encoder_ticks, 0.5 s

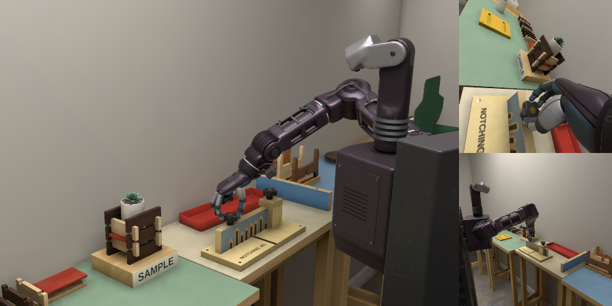R joints 113 13 -119 105 90 -28 27, 445 114 108, 0 0 -100, 38 92 0, 29, tips 14 19 105, 23 61 105, 3 60 104, -8 34 48, -18 34 44. Torso joints 628. Base. Camera -636 801 641, 81 -51 -28, -53 -85 1
3333,2199,695,3241,3071,1726,2357,29,14,19,105,23,61,105,3,60,104,-8,34,48,-18,34,44,628,0,0,2048

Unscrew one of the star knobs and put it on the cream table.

3320,2184,705,3204,3042,1703,2419,44,12,10,104,20,65,105,5,66,105,-8,34,54,-18,33,49,628,0,0,2048
